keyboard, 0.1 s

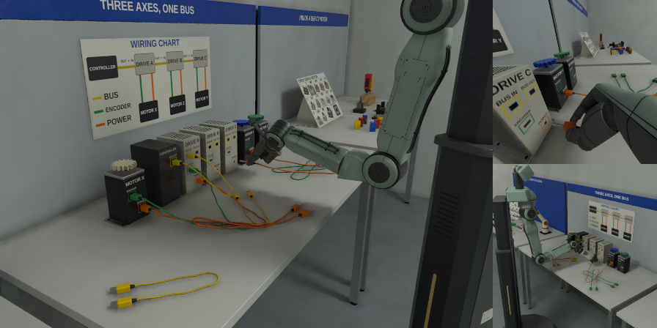R 23 466 1398, -58 74 34, 50 0 87, 3, tips 20 40 148, 22 70 150, 8 54 76, -13 52 68. Base. Camera 521, 0 32 95, 100 0 0

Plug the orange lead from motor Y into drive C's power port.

> a3 f2 w2 x3 thumb 0 -4 1 index 0 5 2 middle 0 1 -1
